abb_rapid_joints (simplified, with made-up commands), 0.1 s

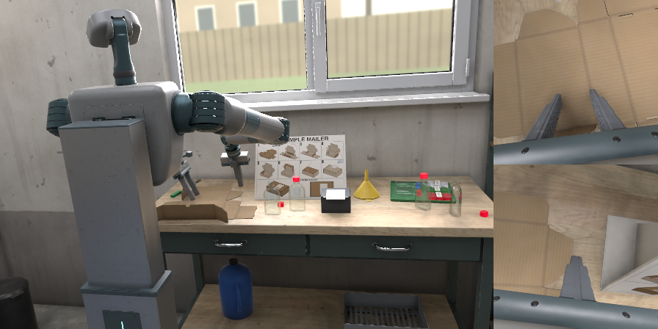R joints 69 24 -86 76 57 -73 56, 754 -154 62, 29 -5 -95, -1 -100 5, 0. L joints 65 22 -83 64 88 -62 -53, 710 71 19, 1 -38 -92, -100 -1 0, 57. Torso joints 880. Base. Camera -1142 -631 690, 94 22 -26, 21 -98 -8
T_ROB_R: MoveAbsJ [69.4,24.3,-86.5,76.3,56.7,-73.0,56.4], v10, fine, tool0;
T_ROB_R: g_MoveTo 0.0;
T_ROB_L: MoveAbsJ [65.0,21.8,-83.4,63.7,88.3,-62.4,-53.0], v10, fine, tool0;
T_ROB_L: g_MoveTo 56.5;
Set_torso [879.5];
Set_base [0.0,0.0,0.0];

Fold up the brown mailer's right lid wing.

T_ROB_R: MoveAbsJ [68.0,23.4,-86.9,74.1,55.8,-71.1,55.9], v100, fine, tool0;
T_ROB_R: g_MoveTo 0.1;
T_ROB_L: MoveAbsJ [64.3,22.0,-83.6,63.3,87.9,-62.1,-53.6], v80, fine, tool0;
T_ROB_L: g_MoveTo 57.0;
Set_base [0.0,0.1,0.0];
